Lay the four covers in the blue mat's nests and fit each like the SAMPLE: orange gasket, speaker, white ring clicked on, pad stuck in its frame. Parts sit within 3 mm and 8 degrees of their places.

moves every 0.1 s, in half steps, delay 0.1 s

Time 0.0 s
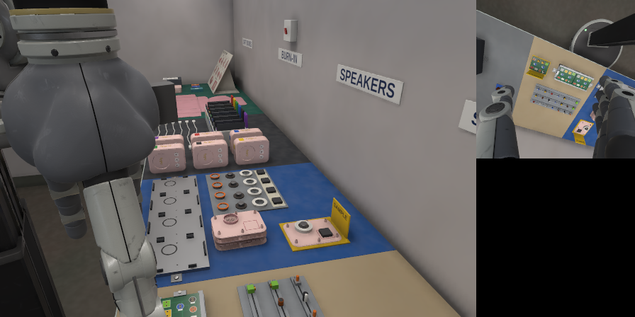C525 R473551304500600500449500586152t500408676i530590678m500590678r470590678e449420377

hold
Ri500503499r500503499
Ri500513494r500513494
Ri500521490r500521490
Ri500528482r500528482
Ri500521485r500521485
Ri500512490r500512490
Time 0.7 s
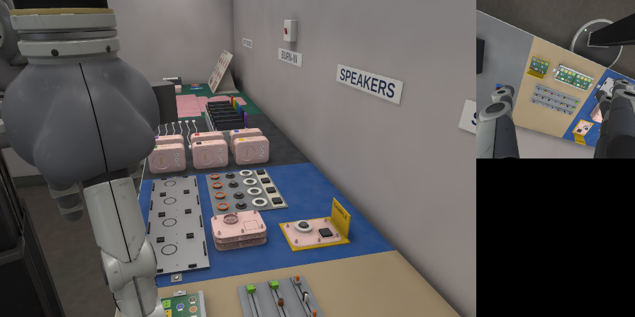C525 R473551304500600500449500586152t500407676i530614666m500590678r470614666e449420377

hold
Ri500508494r500508494
Rt500501500i500507494m500499500r500507494
R503496514500498500500t500509500m500491500
R507488535500496500500t500512500m500488500
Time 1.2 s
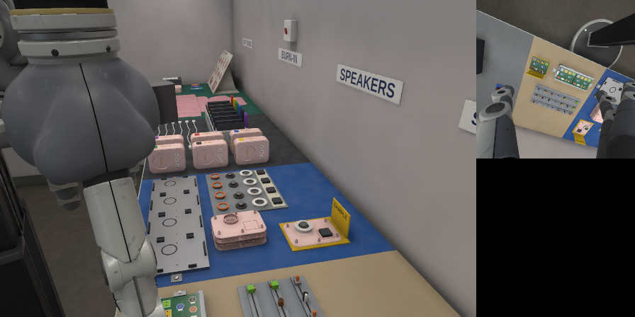C525 R473551304500600500449500586152t500408676i530623659m500589678r470623659e449420377

R515486562500494500500t500511500m500489500
R519490587500490500500t500509499m500490499
R523494599500488500500t500508499m500489499
R522496601500490500500t500507500m500489500
R522498601501490502500t500507500m500488500
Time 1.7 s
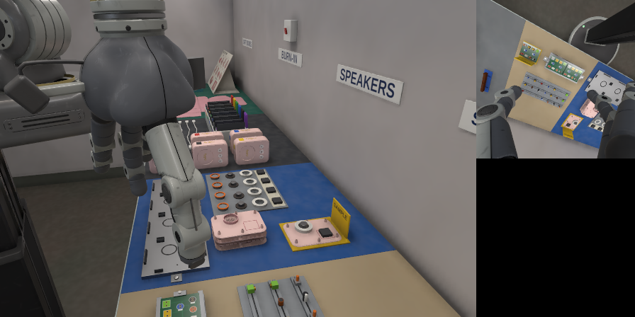C525 R478548326501600499442501581123t500424676i530625657m500570678r470625657e441414388

R523498599501488502500t500507500m500488500
R520498585503490501500t500507500m500488500
R516498564502492499500t500508500m500488500
R513498550502494499500t500508500m500488500
R509500547503494501500t500509500m500488495
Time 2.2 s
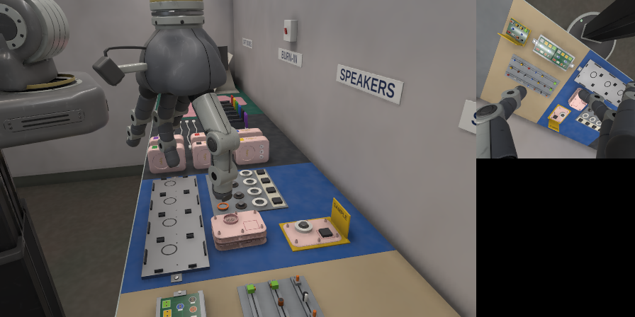C525 R484548350500600499434501576094t500434676i530625657m500552678r470625657e431410397

R510500549501494502500t500509500m500488490
R513498550500494500500t500510499m500487483
R513498554500494500500t500510499m500490486
R512500552500496500500t500510500m500497493
R513500554500494500500t500511494m500498497
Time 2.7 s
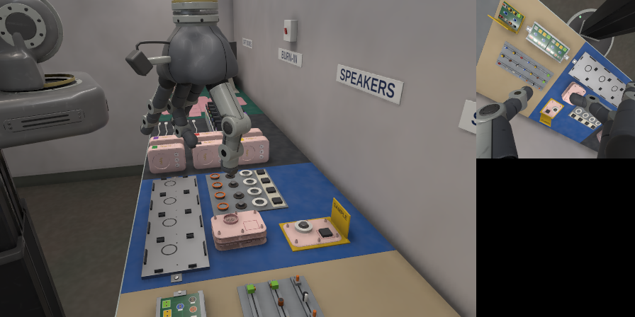C525 R487548364500600499431500572064t500447676i530625657m500534661r470625657e431410408

R515498562500492500500t500512489
R516498568502492499500t500512485
R517498579502492499500t500511488m500498500
R519500587500490500500t500507498i500499501m500493498r500499501
R522500597500488500500t500499499i500500499m500499500r500500499e493518576
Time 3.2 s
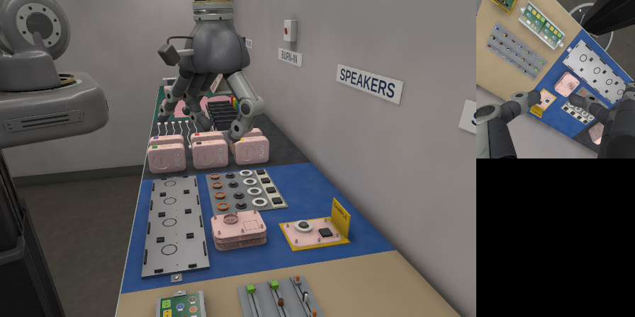C525 R492547382500600500426500567046t500463661i530625657m500532660r470625657e430411419

R524498601501488502500t500499497m500501500e491522577
R524498601503488501500t500500496e489530585
R524498601502488499500t500501501i500502498m500497499r500502498e485538596
R522498601502488499500t500505501i500501500m500489496r500501500e484548602
R522498601502488499500t500499500i500505496m500501500r500505496e481556601
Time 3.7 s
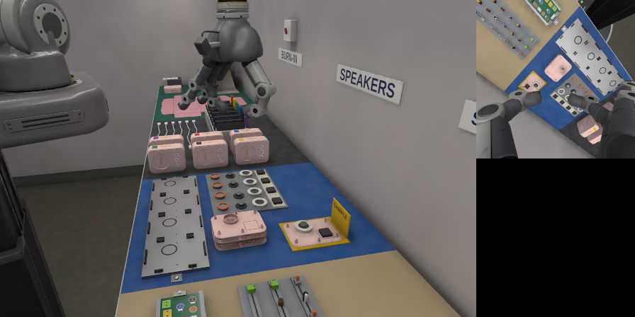C525 R498547410500600499419500558043t500464659i530620661m500530659r470620661e427419444

R524498601502488499500t500501498e479566597
R526498600503490501500t500499498e479572593
R526498600503490501500e480578585
R524498601500488500500m500501501e479582579
R523498599500488500500e480580569
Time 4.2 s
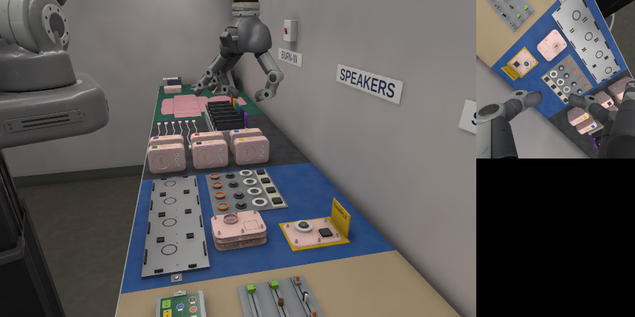C525 R506546441500600499412500548043t500465658i530624657m500532660r470624657e419443476

R523496599502488499500e487558543
R522496588503490501500e492542527
R518494568503492501500e495540525
R512496544502494499500e498528517
R505498518
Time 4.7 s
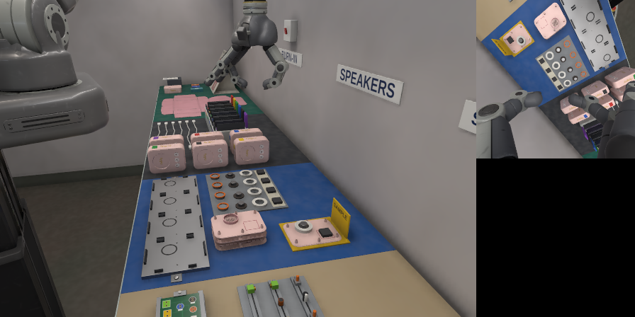C525 R511545461500600499409500541044t500465658i530624657m500532660r470624657e417455484

hold
R501500497
hold
R500500500 B496500496
B485500483
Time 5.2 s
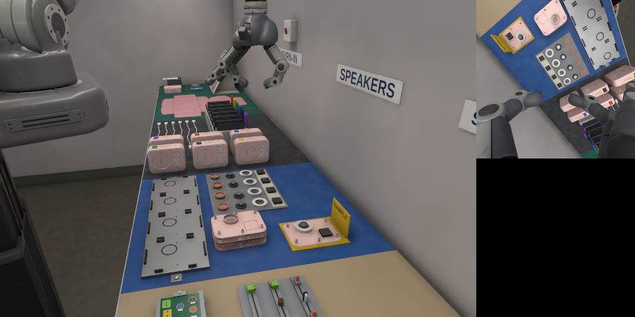C525 R511545463500600500408500540044t500465658i530624657m500532660r470624657e416456485

B469501465
R496496493 B456502451
R496498493 B448503443
R499500498 B447503442
R500500500 B452502448
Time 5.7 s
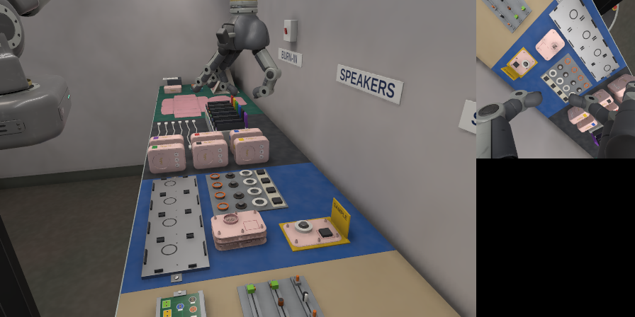C525 R500545428500600500418500557044t500465658i530624657m500532660r470624657e412456468

B461502459
B475501472
R504502503 B490500490
hold
R503502505
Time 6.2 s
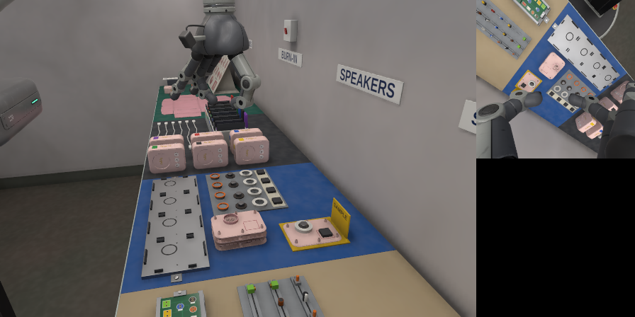C525 R492544413500600500423500564044t500465658i530624657m500532660r470624657e407456461

hold
hold
hold
hold
hold
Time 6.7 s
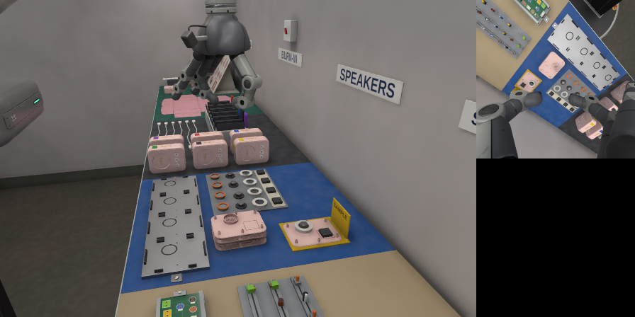C525 R492545414500600500423500564044t500465658i530624657m500532660r470624657e407456461

hold
R500504500
R500512500e500512500
R500522500e500524500
R500532500e500534500
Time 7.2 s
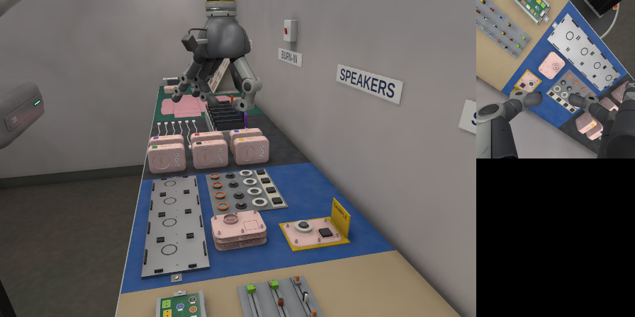C525 R492547414500600500423500564044t500465658i530624657m500532660r470624657e407457461

R500542500e500540500
R500552500e503546501
R499548498e501544502
R499540498e500540500
R500538500e500538500
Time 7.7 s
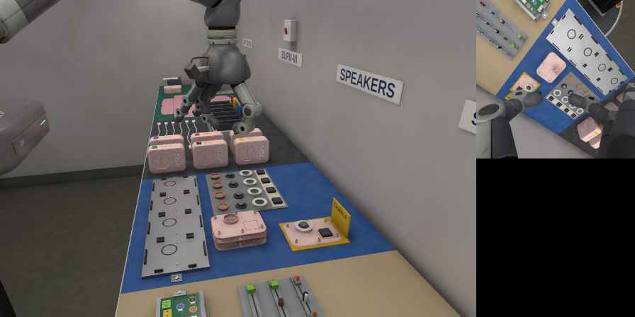C525 R492560414500600500423500564044t500465658i530624657m500532660r470624657e408471461

R500536500e500538500
R500538500e500538500
R500536500e500538500
R500538500e500538500
R500536500e500538500
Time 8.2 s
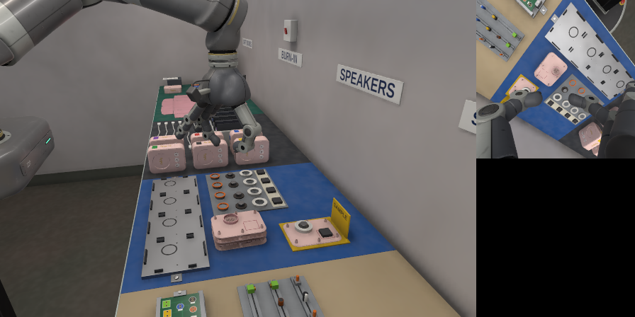C525 R492570414500600500423500564044t500465658i530624657m500532660r470624657e408480461

R500538500e500538500
R500538500e500538500
R500538500e500538500
R500534500e499536498
R500536500e499538498
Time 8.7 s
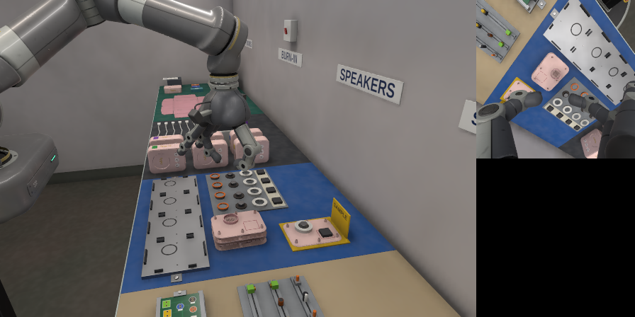C525 R492580414500600500423500564044t500465658i530624657m500532660r470624657e408490461

R499540498e500542500
R499540498e500540500
R500530500e499534498
R500518500e498522496
hold
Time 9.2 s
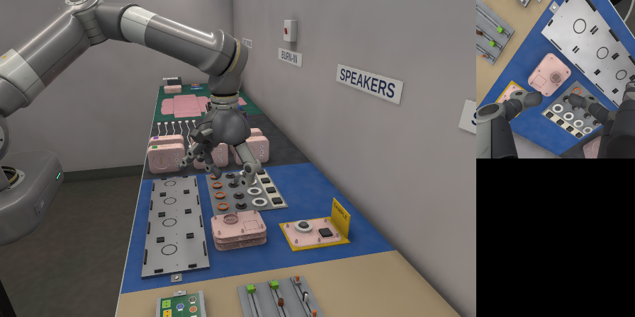C525 R492590414500600500423500564044t500465658i530624657m500532660r470624657e407501461

hold
hold
hold
hold
R501518502
R502538504
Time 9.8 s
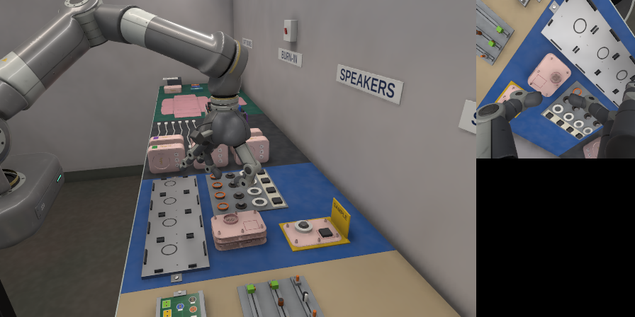C525 R492591414500600500423500564044t500465658i530624657m500532660r470624657e408503461

R503564505
R505582504
R502580504
R501562502
R500534500
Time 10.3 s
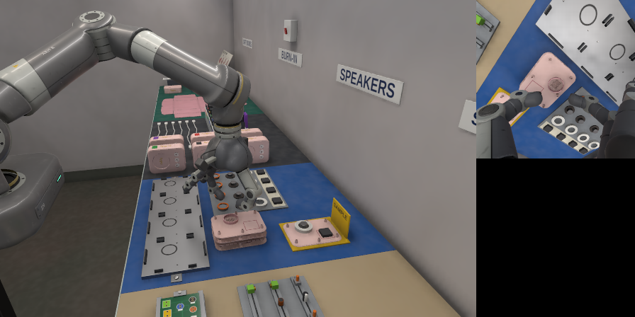C525 R493609415500600500423500564044t500465658i530624657m500532660r470624657e412514465

hold
hold
hold
R500500500
R500502500
R500514500
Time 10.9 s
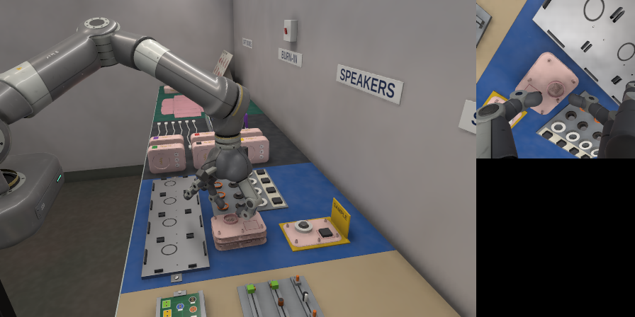C525 R493612415500600500423500564044t500465658i530624657m500532660r470624657e412515465

R500528500
R500530500
R500522500
R498516501
R498510501
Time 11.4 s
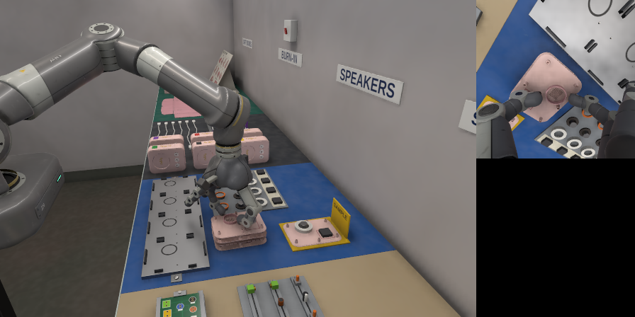C525 R493618415500600500423500564044t500465658i530624657m500532660r470624657e414518466

R500506500
Rm500501501
hold
Rm500501501
Rt500505500m500497501
Rt500506501m500496501
hold
Rt500504501m500496501
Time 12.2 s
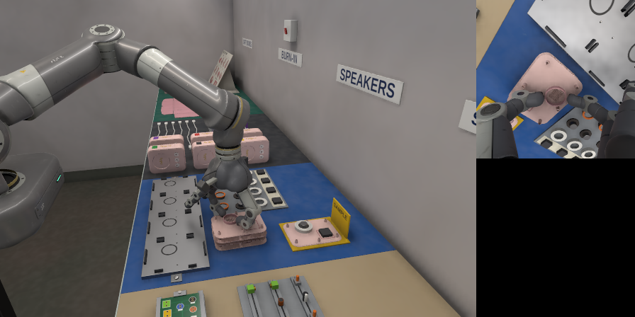C525 R493619415500600500423500564036t500470658i530624657m500529659r470624657e414519466

Rt500503500m500496501
Rt500498500m500499500
Rt500500499i500498502m500497499r500498502
Ri500494505m500497499r500494505
R500502500t500502499i500492506m500496499r500492506
R500494500i500492506r500492506
R497484499i500492506r500492506
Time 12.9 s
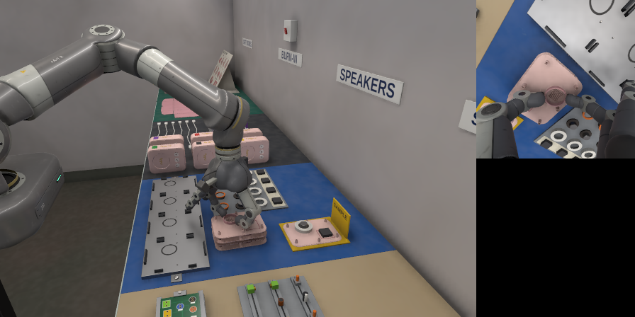C525 R493619415500600500423500564033t500470657i530618663m500527659r470618663e414519466

R487474493t500503500i500492505r500492505
R474470485501500502500t500503500i500492505m500496499r500492505
R447476469502502504500i500492505r500492505
R425484456t500503499i500492505r500492505
R410492450502502504500t500504499i500492505m500495499r500492505
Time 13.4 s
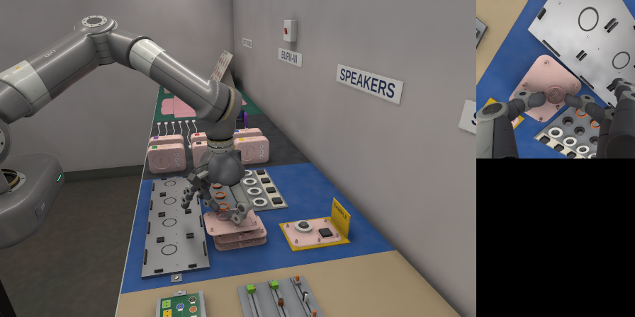C525 R486613412499600501423499564031t500471658i530608669m500525659r470608669e410513465

R407498449502502504500i500492504r500492504
R409508449502502504500
R416516452502502504500
R438530465502502504500
R467540481
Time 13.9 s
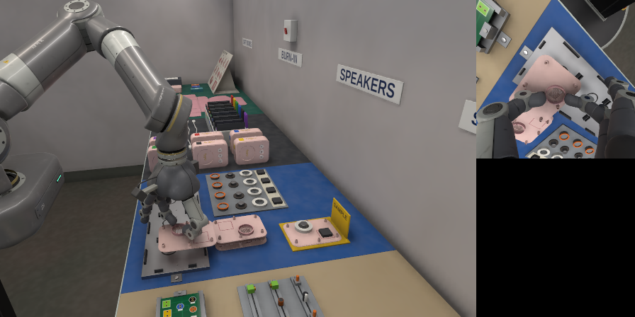C525 R461614398498600503424496565030t500472658i530598675m500525660r470598675e404504464

R487528493
hold
hold
hold
R502500499
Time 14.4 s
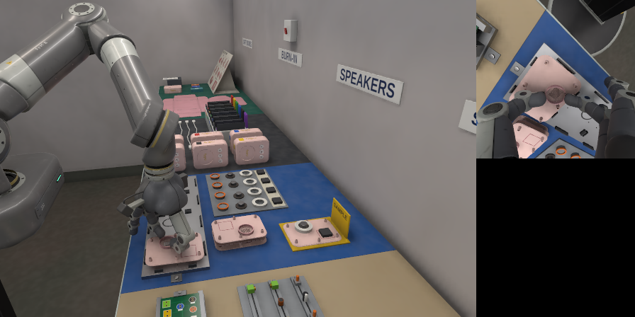C525 R457619396497600503425495566030t500472658i530598675m500525660r470598675e406506464

hold
R500504500
R500512500500502500500
R500516500497504499500
R500516500
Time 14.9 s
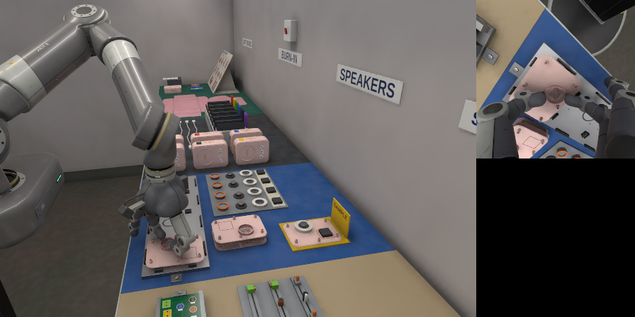C525 R457621396496600503426495567030t500472658i530598675m500525660r470598675e407507464

R497512499499502498500
R499508498
hold
R500504500
hold
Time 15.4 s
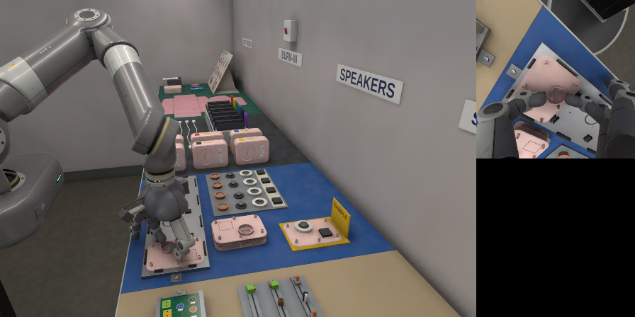C525 R457623396497600503426496568030t500472658i530598675m500526660r470598674e407510465

hold
Rt500502499m500495498
Rt500501500m500498500
Rt500499500m500501500r500500501
Rt500497500m500502500r500500501
Rt500496500m500504500r500499500
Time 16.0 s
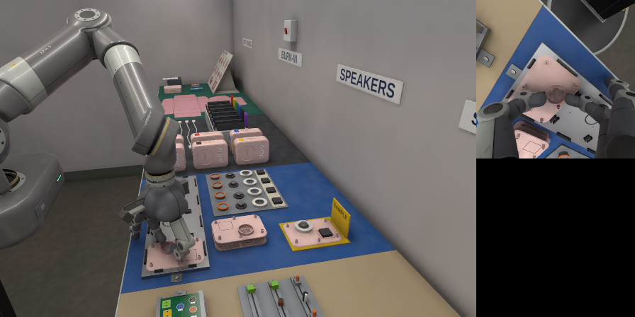C525 R457623396497600503427496568030t500472658i530598675m500526661r470599674e407510465

Rt500495500m500505500r500501499
Rt500495500i500513493m500505500r500506496
R500502500i500517490r500515492
Ri500516490r500518488
Ri500515489r500520486
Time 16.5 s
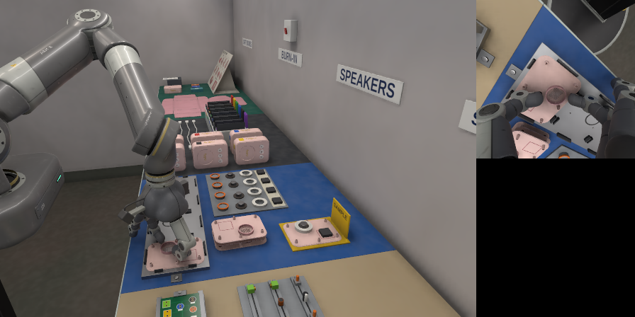C525 R457624396497600503426496568043t500466657i530612667m500532661r470614666e407510465

Ri500511492r500507494
Ri500509493
R500498500i500505496r500505496
R502484499500496500500r500503497
R504470500500490500500r500507494
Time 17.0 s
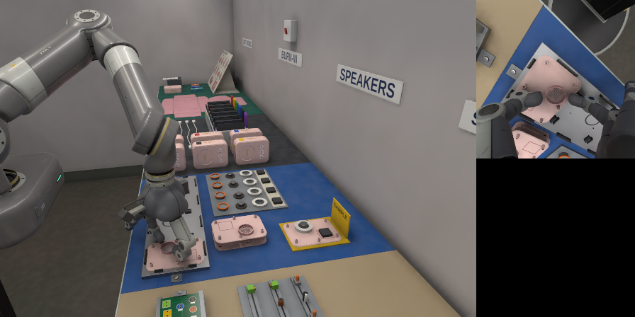C525 R457622396497600502425496567043t500466658i530624658m500532661r470619662e406509465

R514468504500472500500r500505496
R524472507500452500500
R532480508499440498500r500503497
R536488508499432498500
R534492509500430500500
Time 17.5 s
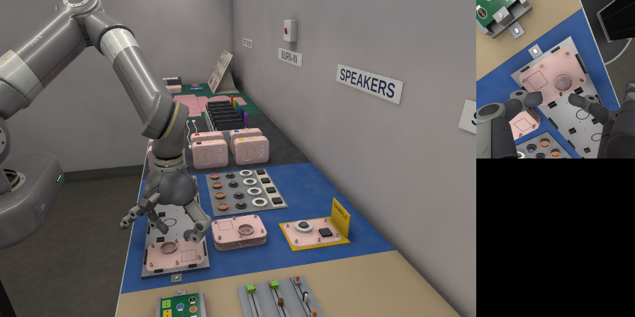C525 R463616397497600501405497532043t500466658i530624657m500532661r470624658e405501461

R536494508500430500500
R536496508499430498500
R535496511499430498500
R535498511502430499500
R534498509502430499500
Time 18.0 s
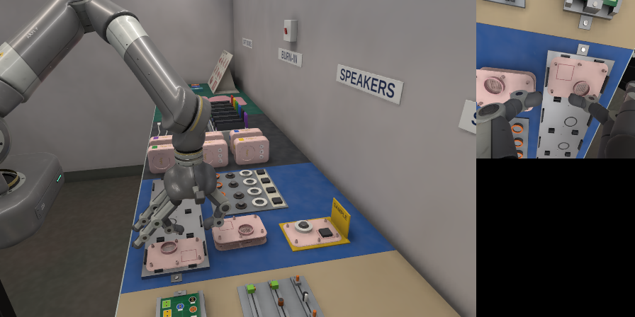C525 R473614400497600499407497464043t500466658i530624657m500532661r470625657e409493454

R533498507501430497500
R534498509501430497500
R534498509500430500500
R536498508500430500500
R537498510502430499500
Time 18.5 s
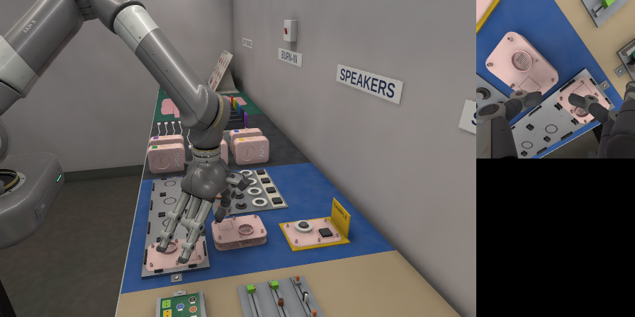C525 R484614402499600498457498410043t500466658i530624657m500532661r470625657e416485442

R534500509502430499500
R534500509502430499500
R536500508502430499500
R536500508502430499500
R534500509502430499500
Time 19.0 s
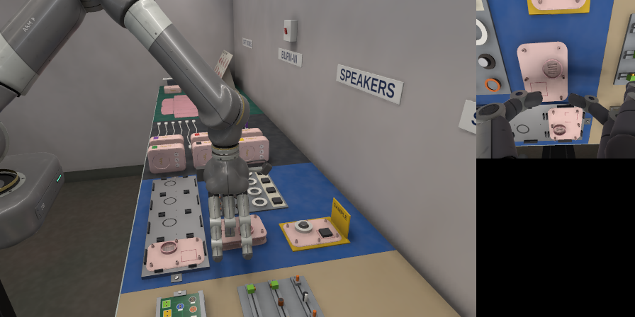C525 R493614405500600499518499402043t500466658i530624657m500532661r470625657e422482434

R534500509500430500500
R533502507500432500500e522502477
R529504507502442499500e522504482
R522506507502456499500
R513504502500476500500
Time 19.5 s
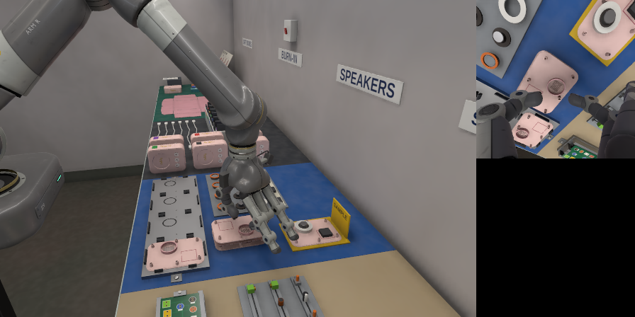C525 R502615407500600500575500434043t500466658i530624657m500532661r470625657e429482426

hold
hold
hold
R498512501
R499524503
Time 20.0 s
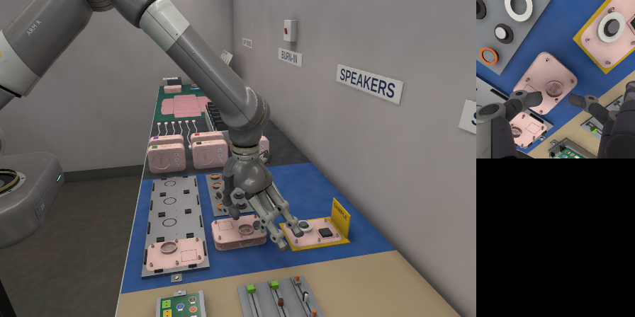C525 R502616407500600500577500436043t500466658i530624657m500532661r470625657e430483426

R498524501
R498518501
R500512500502498499500
R500508500
R500504500500500500500
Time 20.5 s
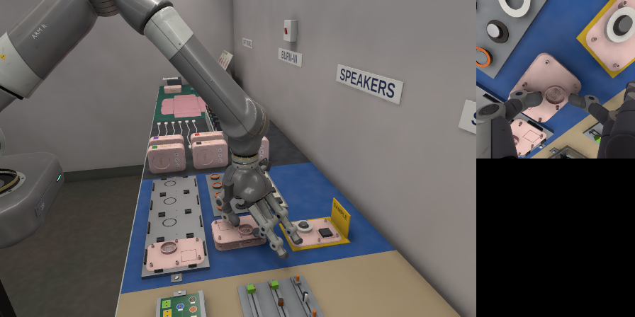C525 R502621407500600500577500437043t500466658i530624657m500532661r470625657e432485426

hold
hold
Rt500506500m500495499
hold
Rt500506500m500495499
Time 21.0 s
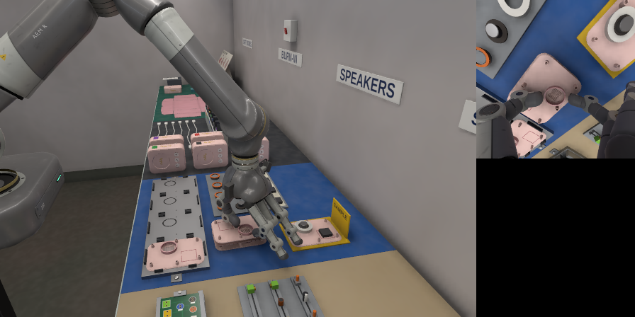C525 R502621407500600500577500436040t500467658i530624657m500531660r470625657e432485426

Rt500504500m500495500
Rm500495500
Rt500499500m500499500
Rt500500499i500495504m500496498r500494505
Ri500493506r500493506
R500498500t500503499i500493506m500495498r500493506
R500490500i500492506r500492506
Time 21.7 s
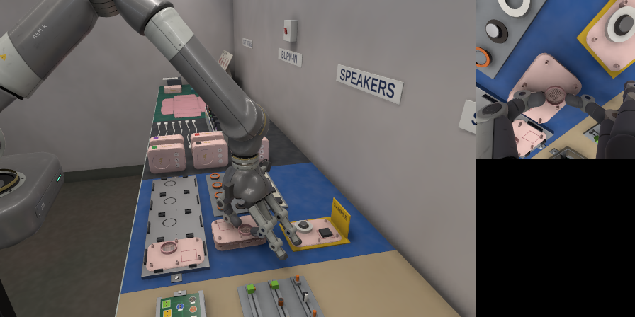C525 R502621407500600500577500436032t500470658i530621660m500526659r470621660e432485426

R496480502500494500500i500492506r500492506
R488470504500482500500t500504499i500492506m500496499r500492506
R478468505500464500500i500492505r500492505
R466476509499444498500i500492505r500492505
R460482510499430498500m500495499r500493504
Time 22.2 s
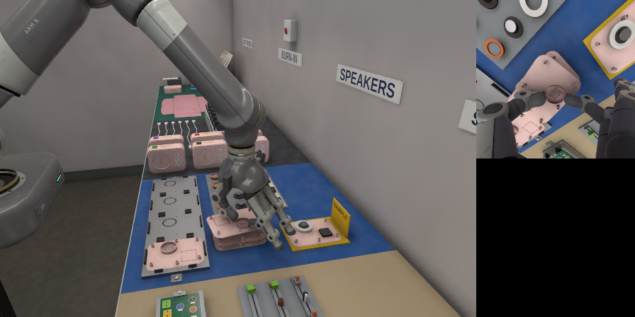C525 R500615408500600500586500449030t500471658i530610669m500525659r470610669e428480424

R458488511500426500500i500494503r500493504
R458494511500426500500t500504498i500495503
R456496512500426500500
R456496512500426500500i500495502r500497501
R456496512500426500500i500497501m500494498r500497501
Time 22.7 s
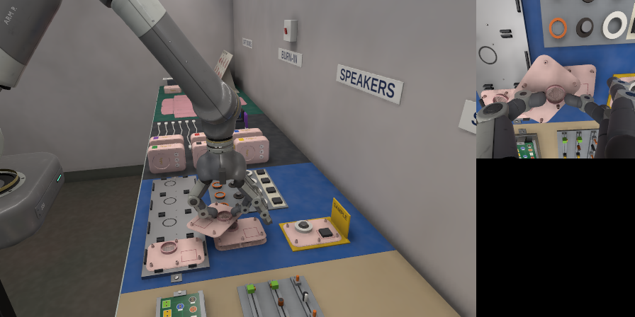C525 R487612412502600501597498524030t500472658i530601674m500525660r470601674e419469413

R456498512500426500500
R456500512500426500500e480484479
R459500513501426502500i500499500
R459500513501426502500
R458500511502426499500
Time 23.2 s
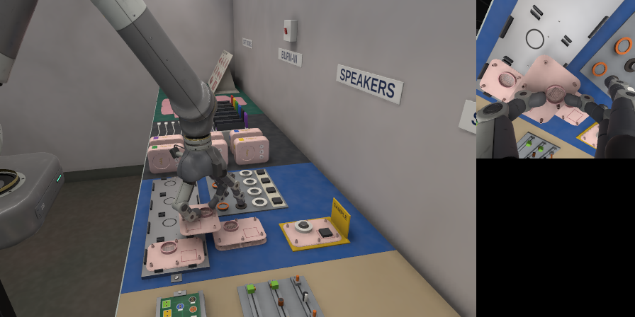C525 R476612415501600502562498579030t500472658i530598675m500525660r470598675e415465407

R456500512503426501500
R456500512503426501500
R459502513503426501500
R458504511501426502500
R458504511500426500500
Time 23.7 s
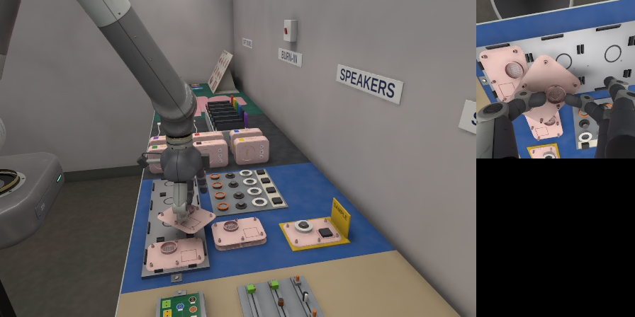C525 R464612419500600504493496600030t500472658i530597675m500525660r470598675e411461400

R457508514503426501500
R457512514501428502500
R466520509501440502500
R479530507501460502500
R488530504501478502500e521512514
